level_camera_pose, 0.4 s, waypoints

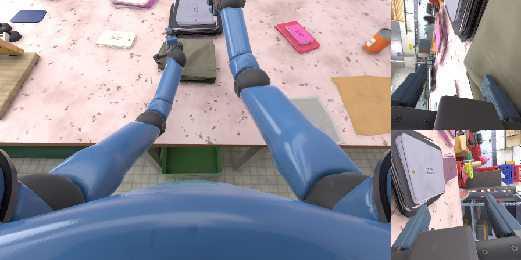R 75 378 847, -21 28 94, -6 -96 27, 90. L -129 540 771, -24 27 93, 7 96 -26, 90. Base. Head 0 64. Camera 645, 0 90 44, 100 0 0
R519594462479528594494404527090 L468635443476527593507596474090 B500500500 E500500

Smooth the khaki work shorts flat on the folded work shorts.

R519595462 L468637443476527593507596474090
